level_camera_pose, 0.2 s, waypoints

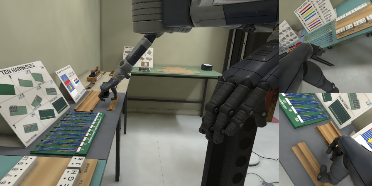R -172 385 1092, 0 100 0, -90 0 -43, 19, tips 17 23 106, 17 71 108, 6 43 74, -10 40 66, -21 39 60. L 169 136 296, 0 100 0, 94 0 33, 96, tips 15 12 123, 21 -106 124, 4 -106 125, -13 -107 122, -28 -104 102. Base. Camera 411, 1 28 96, 100 -4 0
R457596523500600500410500457019t500500500i500500500m500500500r500500500l500500500 L542534324500600500594500533096t500500500i500500500m500500500r500500500l500500500 B500500500

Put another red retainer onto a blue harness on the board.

R459597533500600500404500473019i500501500m500500499r500500499
